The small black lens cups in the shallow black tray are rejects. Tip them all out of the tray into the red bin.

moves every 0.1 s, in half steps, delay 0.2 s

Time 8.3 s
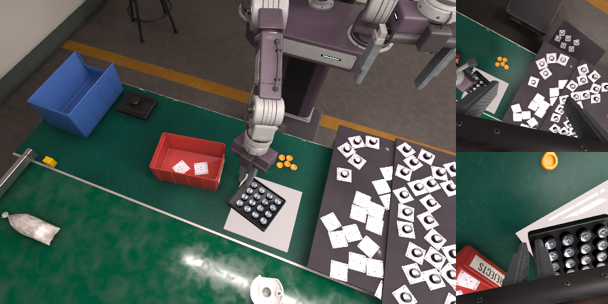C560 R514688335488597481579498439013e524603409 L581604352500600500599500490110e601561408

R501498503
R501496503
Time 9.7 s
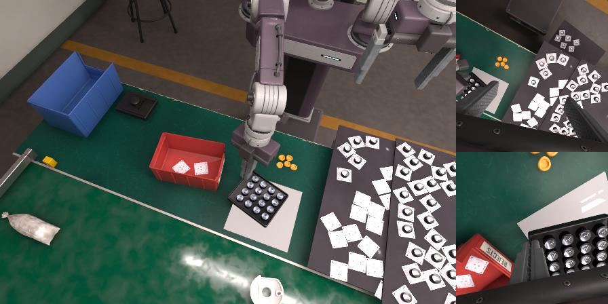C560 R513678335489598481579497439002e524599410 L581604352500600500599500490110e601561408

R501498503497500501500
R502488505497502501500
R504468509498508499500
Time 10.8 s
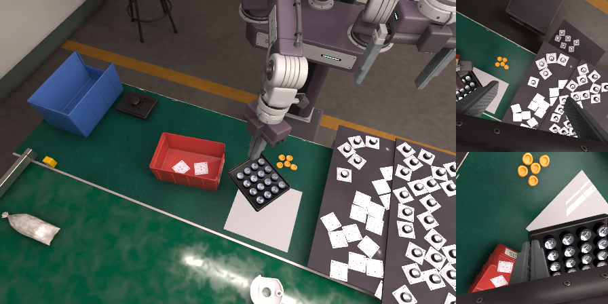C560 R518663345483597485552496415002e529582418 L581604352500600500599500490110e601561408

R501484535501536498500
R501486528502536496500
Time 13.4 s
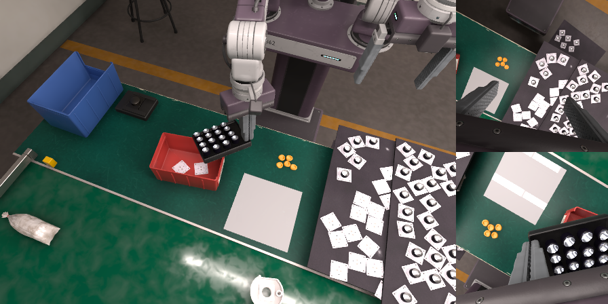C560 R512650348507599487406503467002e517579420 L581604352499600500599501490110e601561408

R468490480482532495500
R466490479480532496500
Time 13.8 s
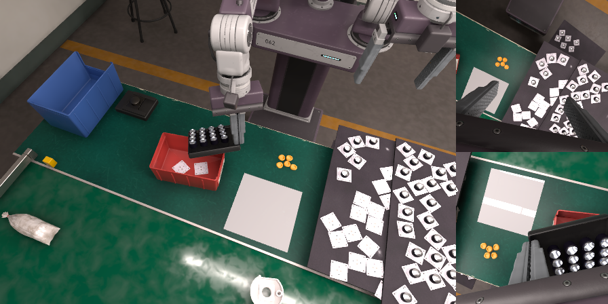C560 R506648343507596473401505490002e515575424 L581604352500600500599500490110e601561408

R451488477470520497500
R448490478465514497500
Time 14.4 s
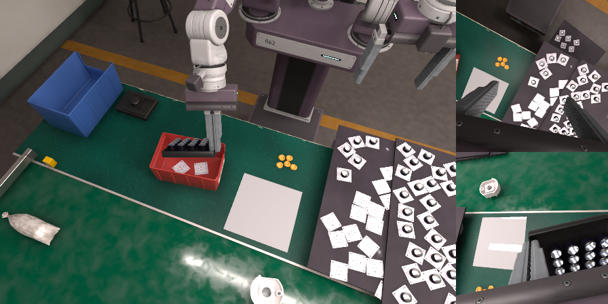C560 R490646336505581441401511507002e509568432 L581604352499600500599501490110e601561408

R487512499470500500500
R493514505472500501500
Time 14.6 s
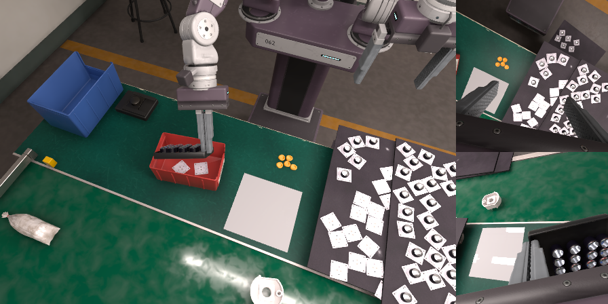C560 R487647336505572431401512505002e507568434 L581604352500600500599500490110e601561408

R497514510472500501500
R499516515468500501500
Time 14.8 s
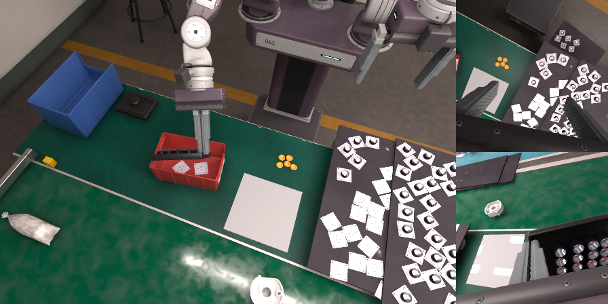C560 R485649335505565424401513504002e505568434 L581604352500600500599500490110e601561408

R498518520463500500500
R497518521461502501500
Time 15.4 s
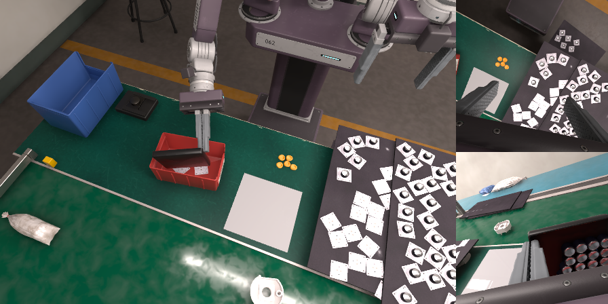C560 R485655341504532405401513500002e496578430 L581604352500600500599500490110e601561407

R505496521470500500500
R504496518478500499500
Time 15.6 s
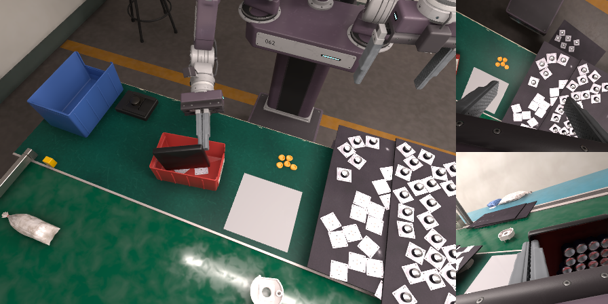C560 R485655343504519402401513498002e493584427 L581604352500600500599500490110e601561408

R502494513484500500500
R503494506
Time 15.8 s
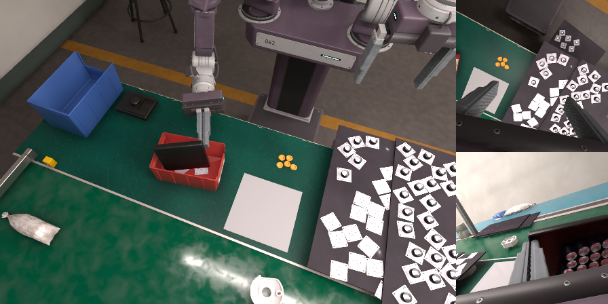C560 R485655346504510401401513497002e491588426 L581604352500600500599500490110e601561408

hold
hold
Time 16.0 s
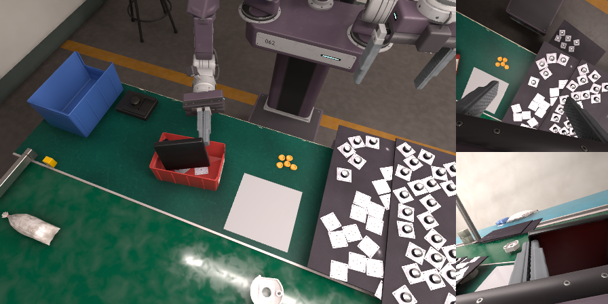C560 R485655347504505400401513497002e490589426 L581604352500600500599500490110e601561408

hold
hold
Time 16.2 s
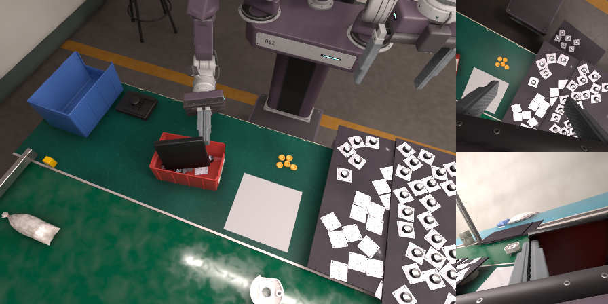C560 R485655347504505400401513497002e490589426 L581604352500600500599500490110e601561408

hold
hold
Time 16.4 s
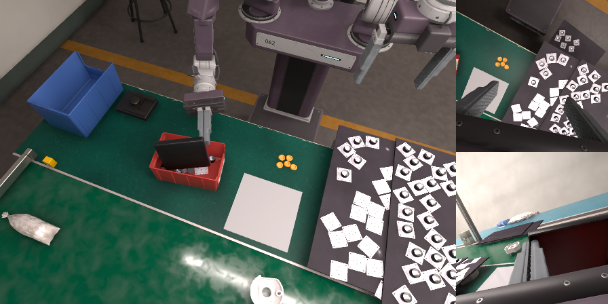C560 R485655347504505400401513496002e490589426 L581604352500600500599500490110e601561408

R502498501
hold
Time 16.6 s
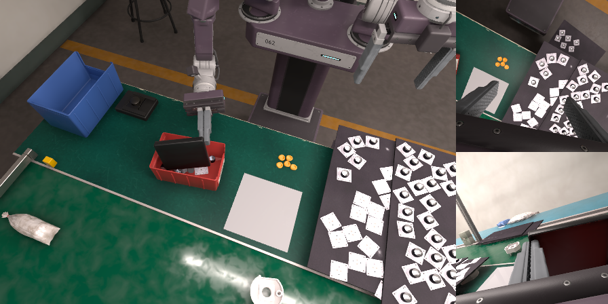C560 R485655347504505400401513496002e490589426 L581604352500600500599500490110e601561408

hold
R503488499507500499500
R503476495514500499500
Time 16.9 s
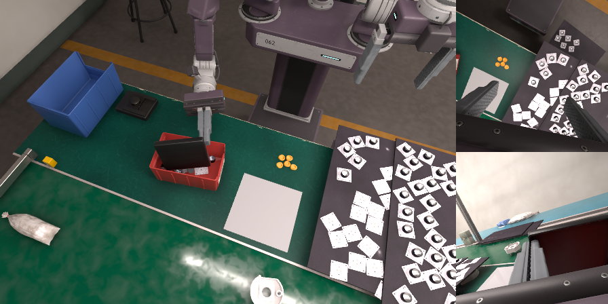C560 R485655347504505400401513496002e490589425 L581604352500600500599500490110e601561408

R503464490522498501500
R505456487529498502500
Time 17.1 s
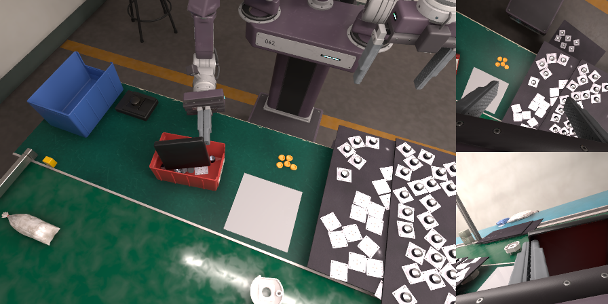C560 R485653346504509401401514497002e492585427 L581604352500600500599500490110e601561407

R511450481534500500500
R519452474538500501500
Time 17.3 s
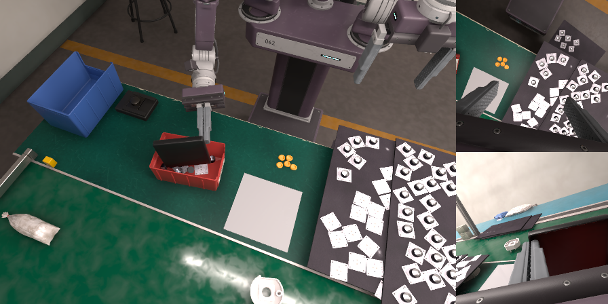C560 R486648344505520402401514497002e496576431 L581604352500600500599500490110e601561408

R530460471538496501500
R537470470538492502500
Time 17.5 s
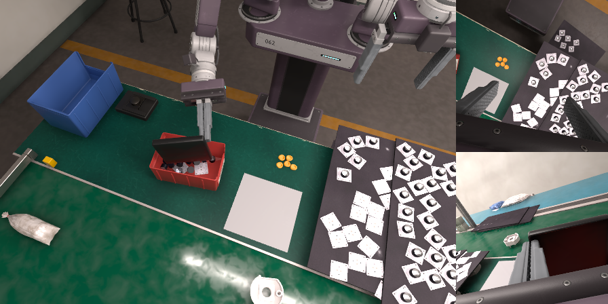C560 R488643341506533406401514499002e502568436 L581604353500600500599500490110e601561407

R540482477534486505500
R536490484529480505500
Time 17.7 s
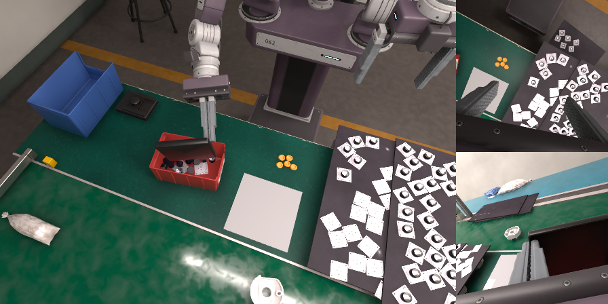C560 R492640338508546411401514498002e507564438 L581604353500600500599500490110e601561407

R536496492526474503500
R536500501525470505500
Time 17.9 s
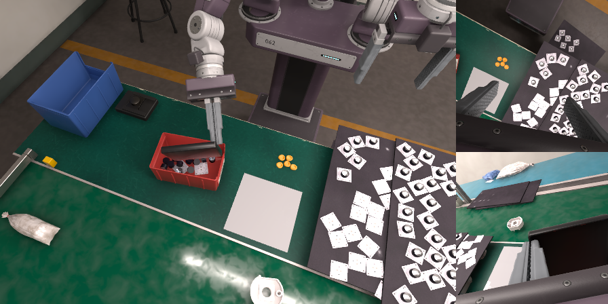C560 R496639335513555418401513493002e509564438 L581604352500600500599500490110e601561407

R536504509522468505500
R535506515521468507500
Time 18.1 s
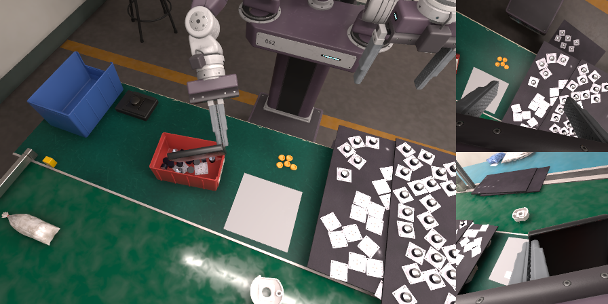C560 R500639335521562425402512483002e509565437 L581604352500600500599500490110e601561407

R535506519519466506500
R533506523517466507500
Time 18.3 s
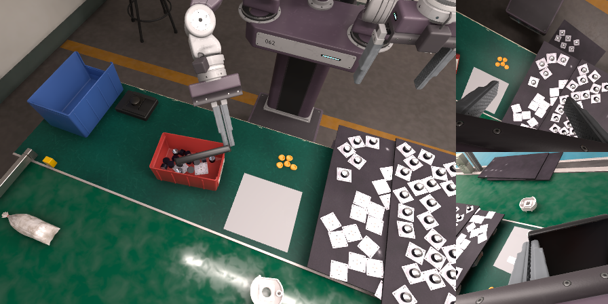C560 R503640336527569433404511473002e508566435 L581604352500600500599500490110e601561408

R531506526516466509500
R530506528516466509500
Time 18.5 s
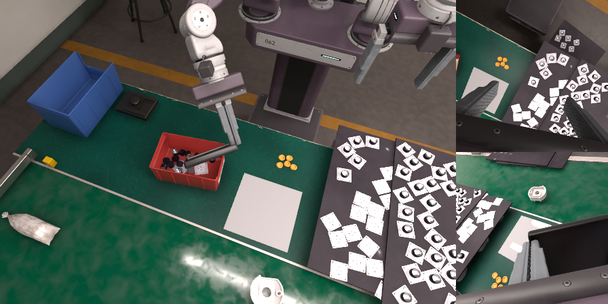C560 R507640338534573441408511462002e508568433 L581604352500600500599500490110e601561408

R530506528513464509500
R530506528511464509500
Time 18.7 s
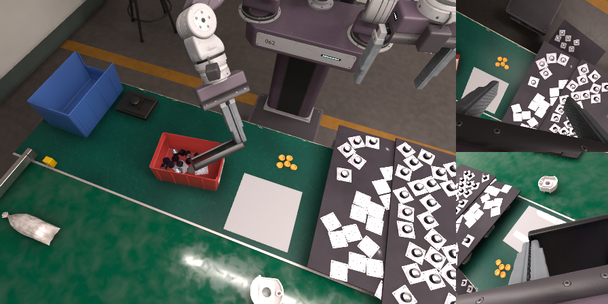C560 R510641341538578450413511451002e508569432 L581604352500600500599500490110e601561408

R527506531510464510500
R522506530510464510500
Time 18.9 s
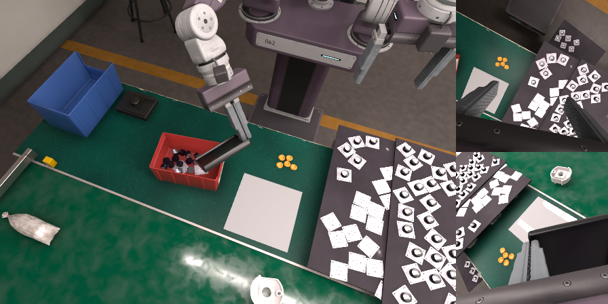C560 R513642344541581458420510441002e508571430 L581604352500600500599500490110e601561408

R520506529509464512500
R520506529509464512500
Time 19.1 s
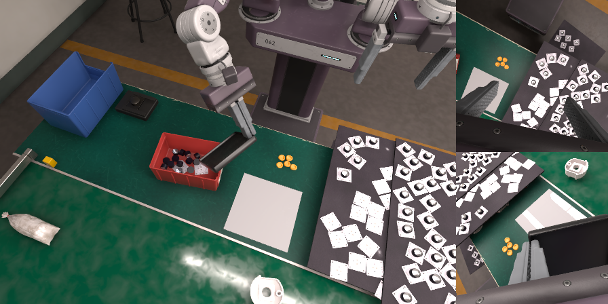C560 R515643347543584467428509431002e509573428 L581604352500600500599500490110e601561408

R519506528508464511500
R515506527505464512500
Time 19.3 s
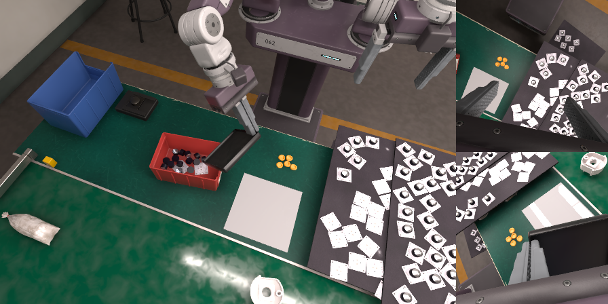C560 R517643350542587476438508422002e509575426 L581604352500600500599500490110e601561408

R512508525505464512500
R511508522505464512500
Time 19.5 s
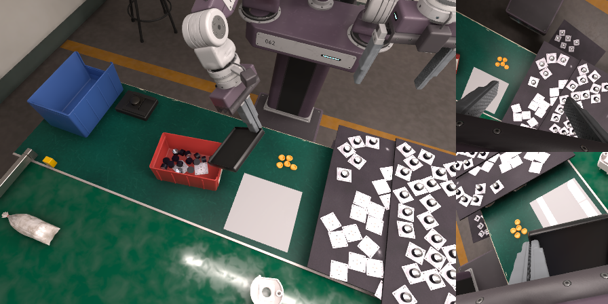C560 R519644352541589483448508415002e510576424 L581604352500600500599500490110e601561408

R507510520504464514500
R505508516501464514500
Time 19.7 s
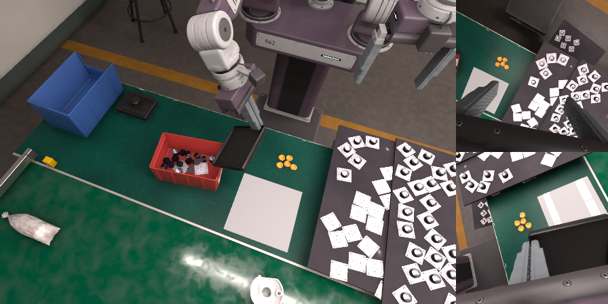C560 R520645355539592490460507409002e511578422 L581604352500600500599500490110e601561408

R505508516502464513500
R503508515502464513500
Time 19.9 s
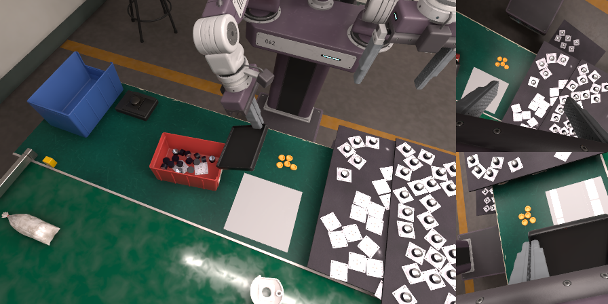C560 R521646356535594496472506404002e513580421 L581604352500600500599500490110e601561408

R500510512499464513500
R500510509498464512500
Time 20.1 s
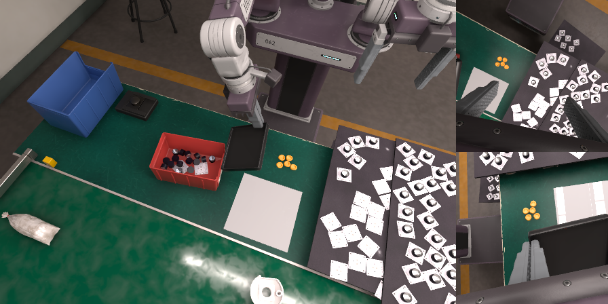C560 R521647358531595501485506401002e514582419 L581604352500600500599500490110e601561408

R501512507498466512500
R500512504497466514500
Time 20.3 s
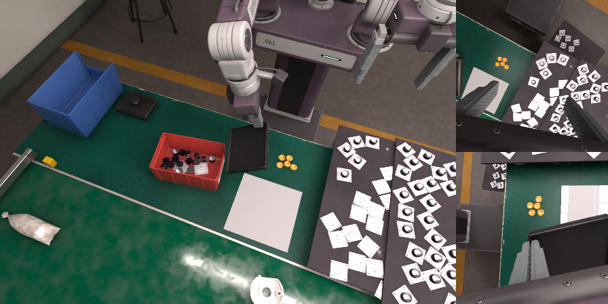C560 R521649358526596504498505400002e516583418 L581604352500600500599500490110e601561408

R497512501497464514500
R496514500495464513500
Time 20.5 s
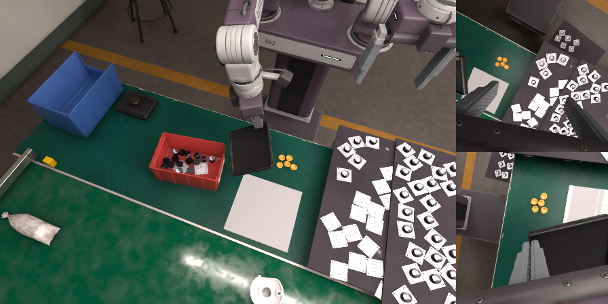C560 R521650359521598506510504401002e517584417 L581604352500600500599500490110e601561408

R496516498493464512500
R496516495493464512500
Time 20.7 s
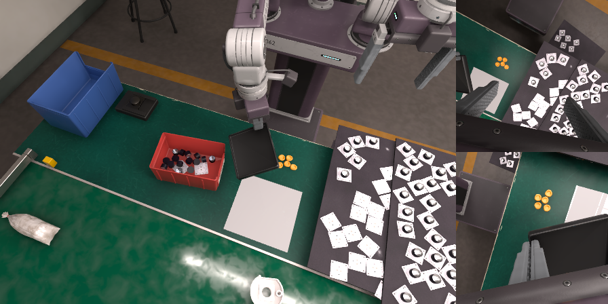C560 R520652358515599507524504403002e519585417 L581604352500600500599500490110e601561408

R495520493492464514500
R494524490491466513500
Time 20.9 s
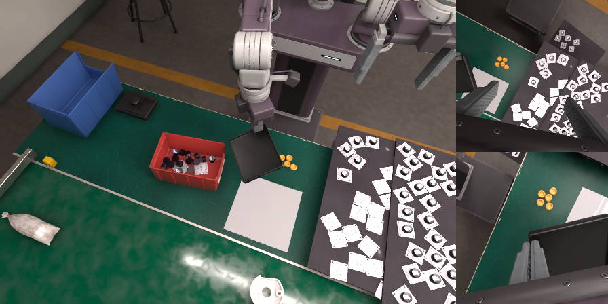C560 R520654358510599507537503407002e521584417 L581604352500600500599500490110e601561408

R493526484489466512500
R491528479487466511500
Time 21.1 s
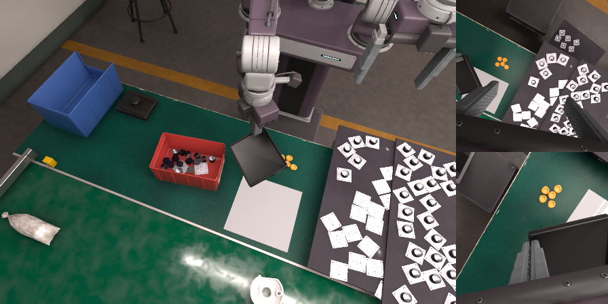C560 R519657356504600505548502412002e522584417 L581604352500600500599500490110e601561408

R489534466487466511500
R487540454484466512500
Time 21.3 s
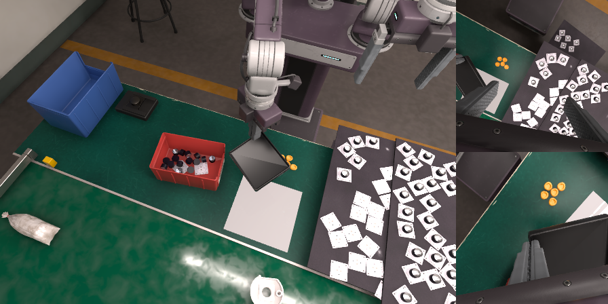C560 R518660354499600501559501419002e523583417 L581604352500600500599500490110e601561408

R484550438482468513500
R484556430480472512500
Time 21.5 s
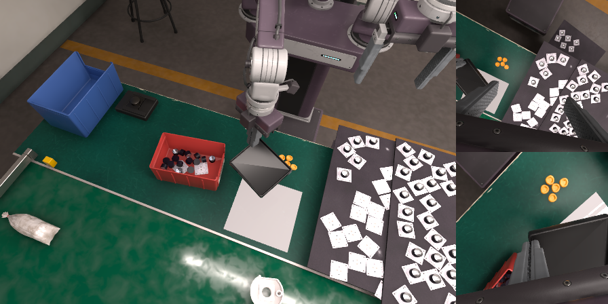C560 R517664349496600496569500427002e524586415 L581604352500600500599500490110e601561408

R487564436481480510500
R493568450484490509500
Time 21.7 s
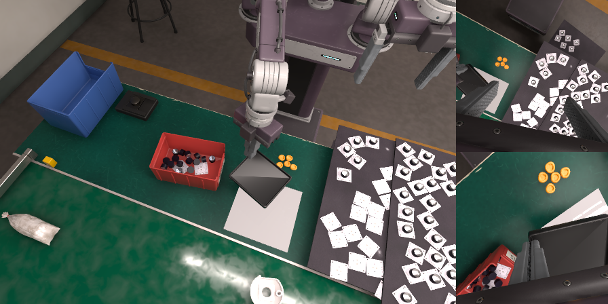C560 R515671342492599489576499435002e524592412 L581604352500600500599500490110e601561408

R498562471488496505500
R500548488
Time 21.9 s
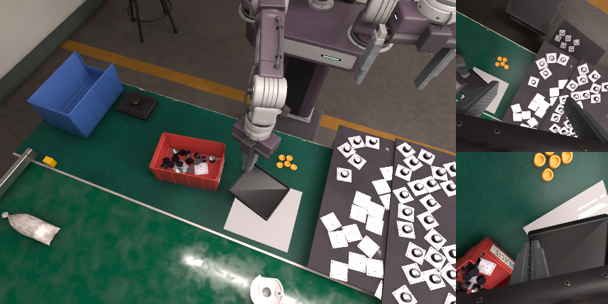C560 R514678336490598483579498439002e524597410 L581604352500600500599500490110e601561408

R501534498
R501524503
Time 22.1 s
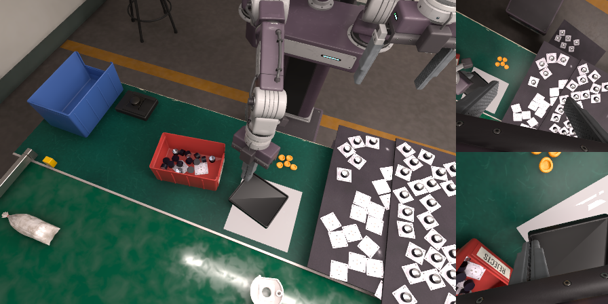C560 R514684335489598481580497440002e525600409 L581604352500600500599500490110e601561408

R501514503
hold
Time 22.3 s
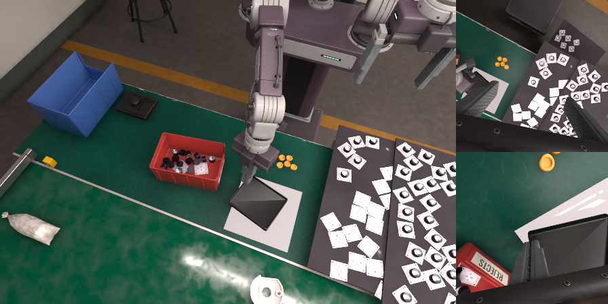C560 R514687335489597481580497440002e525602409 L581604352500600500599500490110e601561408

hold
hold
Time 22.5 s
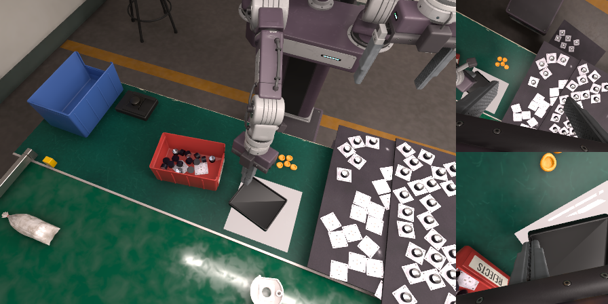C560 R514688334489597480580497439002e525602409 L581604352500600500599500490110e601561408

hold
hold
R498498504
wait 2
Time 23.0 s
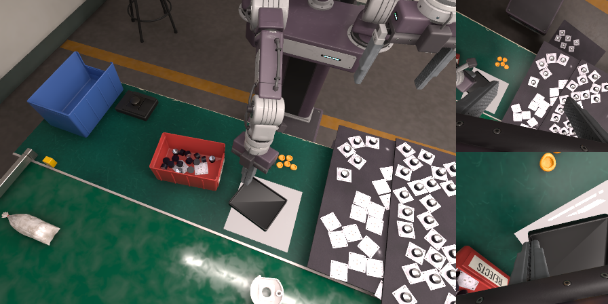C560 R514688335489597480579497439002e525602409 L581604352500600500599500490110e601561408

hold
R501498503500500500512
hold
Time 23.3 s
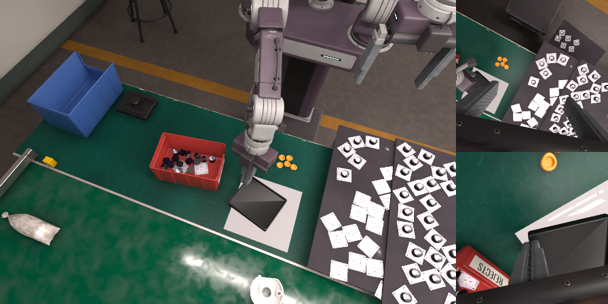C560 R514688335489597480579497439002e524602409 L581604352500600500599500490110e601561408

hold
hold
